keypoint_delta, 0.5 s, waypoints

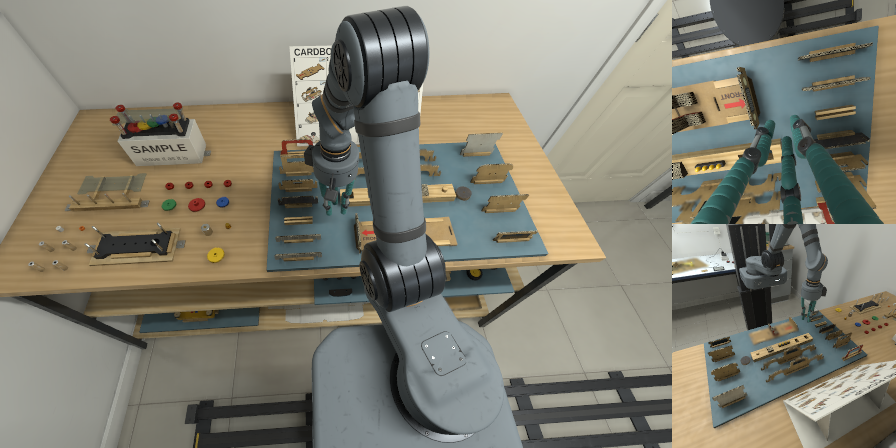R 0 675 491, 0 100 0, -81 0 -59, 28. Base. Camera 775, 0 84 54, 100 0 0

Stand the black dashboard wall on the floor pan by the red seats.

R441500538478500518519500486
